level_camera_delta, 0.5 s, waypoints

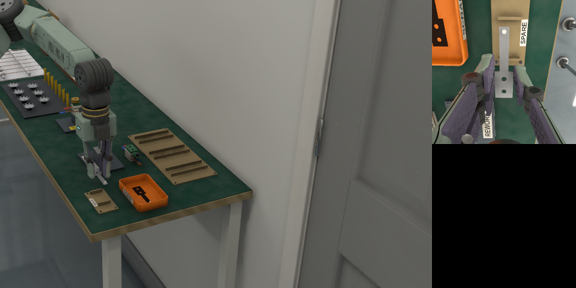R -243 795 1347, 1 100 0, -86 0 -51, 21. Camera 867, 3 47 88, 100 -6 0

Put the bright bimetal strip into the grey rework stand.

R491459616500500501492
